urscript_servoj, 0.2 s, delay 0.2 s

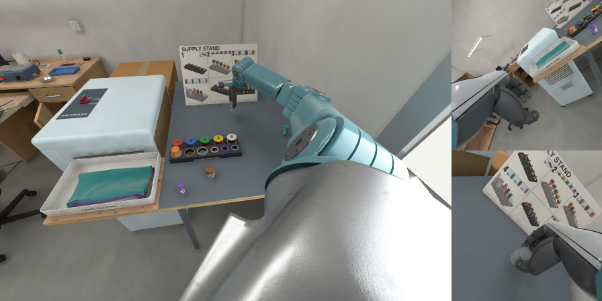R joints 31 71 -12 63 49 -61 34, 460 -722 91, 0 0 -100, 63 -78 0, 26, tips 15 27 124, 22 68 125, 4 67 125. L joints 83 82 -89 140 49 -38 40, 418 218 147, 20 -14 -97, -80 55 -25, 32, tips 15 -23 124, 21 -70 125, 4 -70 125. Torso joints 307. Base. Head -59 46. Camera 110 -69 523, 36 -60 -72, -86 -51 0
servoj([0.5377, 1.2327, -0.2017, 1.1024, 0.8483, -1.0722, 0.5903]) # right
rq_move(187) # right
set_thumb([0.015, 0.027, 0.124]) # right
set_index([0.022, 0.068, 0.125]) # right
set_middle([0.004, 0.067, 0.125]) # right
servoj([1.4557, 1.4290, -1.5551, 2.4355, 0.8468, -0.6713, 0.6998]) # left
rq_move(171) # left
set_thumb([0.015, -0.023, 0.124]) # left
set_index([0.021, -0.070, 0.125]) # left
set_middle([0.004, -0.070, 0.125]) # left
set_torso([0.307])
set_base([0.000, 0.000, 0.0000])
set_head([-1.0301, 0.8005])

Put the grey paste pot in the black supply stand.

servoj([0.5009, 1.2602, -0.1857, 1.1755, 0.8583, -1.1057, 0.6424]) # right
rq_move(226) # right
set_thumb([0.016, 0.035, 0.122]) # right
set_index([0.021, 0.062, 0.124]) # right
set_middle([0.004, 0.066, 0.124]) # right
set_index([0.021, -0.071, 0.125]) # left
set_base([0.000, 0.000, 0.0001])
set_head([-1.0284, 0.8006])
